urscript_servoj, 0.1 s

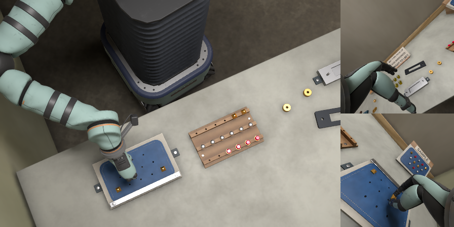R joints 44 85 -49 109 68 -62 76, 518 -389 49, -1 0 -100, 99 -16 -1, 2, tips 13 28 104, 13 49 105, 6 37 54. L joints 77 82 -37 118 112 -107 88, 494 264 295, 0 0 -100, -100 0 0, 81, tips 13 10 103, 18 -89 104, 3 -90 105. Torso joints 220. Base. Camera 702 -375 1265, -21 13 -97, 54 84 0
servoj([0.7716, 1.4840, -0.8501, 1.9036, 1.1859, -1.0744, 1.3192]) # right
rq_move(248) # right
set_thumb([0.013, 0.028, 0.104]) # right
set_index([0.013, 0.049, 0.105]) # right
set_middle([0.006, 0.037, 0.054]) # right
servoj([1.3461, 1.4273, -0.6503, 2.0569, 1.9480, -1.8687, 1.5355]) # left
rq_move(0) # left
set_thumb([0.013, 0.010, 0.103]) # left
set_index([0.018, -0.089, 0.104]) # left
set_middle([0.003, -0.090, 0.105]) # left
set_torso([0.220])
set_base([0.000, 0.000, 0.0000])

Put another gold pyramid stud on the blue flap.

servoj([0.7627, 1.4766, -0.8531, 1.8911, 1.1704, -1.0618, 1.3143]) # right
rq_move(255) # right
set_thumb([0.014, 0.038, 0.101]) # right
set_index([0.015, 0.038, 0.101]) # right
set_middle([0.006, 0.037, 0.053]) # right
set_base([0.000, 0.000, 0.0001])
